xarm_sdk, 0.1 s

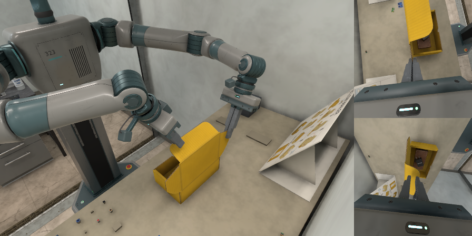R 692 33 263, 4 45 -89, -100 7 0, 16. L 742 248 169, -4 -41 -91, -100 7 1, 2. Base. Camera 1050 -301 715, -58 56 -60, 73 68 -8
right.set_servo_cartesian([692.3, 33.1, 263.4, -179.7, 27.0, -93.8])
right.set_gripper_position(106)
left.set_servo_cartesian([741.7, 248.5, 169.1, 179.2, -24.2, -93.4])
left.set_gripper_position(12)
base.move(0.0, 0.0, 0.0)

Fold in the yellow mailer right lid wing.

right.set_servo_cartesian([705.7, -32.1, 245.5, -180.1, 26.2, -94.1])
right.set_gripper_position(224)
left.set_servo_cartesian([741.8, 248.4, 168.8, 179.3, -24.2, -93.4])
left.set_gripper_position(0)
